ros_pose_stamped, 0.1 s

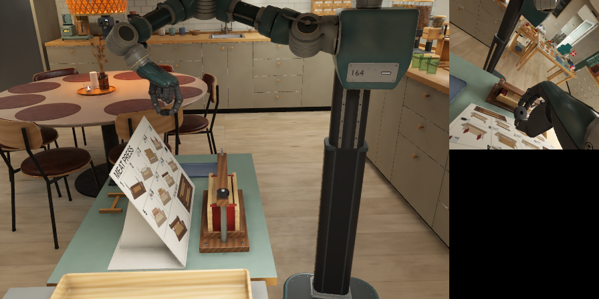R 224 -555 314, 0 -1 -100, -3 100 -1, 23, tips 15 23 124, 24 61 125, 6 62 126, -10 43 56, -22 42 51. Base. Camera 1227 -212 622, -91 -16 -38, -17 99 -2
pose: {position: {x: 0.2245, y: -0.5545, z: 0.3137}, orientation: {x: -0.013, y: 1.000, z: -0.003, w: 0.000}}
gripper: {position: 0.0235}
thumb: {thumb_x: 0.0154, thumb_y: 0.0232, thumb_z: 0.1244}
index: {index_x: 0.0241, index_y: 0.0614, index_z: 0.1251}
middle: {middle_x: 0.0059, middle_y: 0.0619, middle_z: 0.1257}
ring: {ring_x: -0.0098, ring_y: 0.0426, ring_z: 0.0557}
little: {little_x: -0.0221, little_y: 0.0421, little_z: 0.0507}
base: {forward: 0.0000, left: 0.0000, turn_left: 0.000}

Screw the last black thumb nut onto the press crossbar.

pose: {position: {x: 0.2127, y: -0.5323, z: 0.2976}, orientation: {x: -0.158, y: 0.987, z: -0.002, w: 0.000}}
gripper: {position: 0.0085}
thumb: {thumb_x: 0.0163, thumb_y: 0.0391, thumb_z: 0.1205}
index: {index_x: 0.0230, index_y: 0.0541, index_z: 0.1233}
middle: {middle_x: 0.0062, middle_y: 0.0534, middle_z: 0.1219}
ring: {ring_x: -0.0099, ring_y: 0.0421, ring_z: 0.0561}
little: {little_x: -0.0217, little_y: 0.0422, little_z: 0.0508}
